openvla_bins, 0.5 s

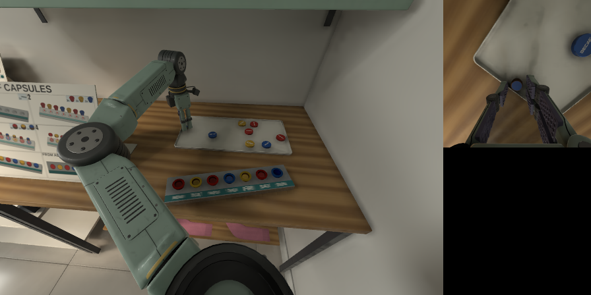R -162 -107 696, 0 71 71, 57 58 -58, 34. Base. Head 6 45. Camera 1247, 0 -71 -70

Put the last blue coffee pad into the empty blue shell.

135 137 123 128 128 128 72 128 128 128 128 128
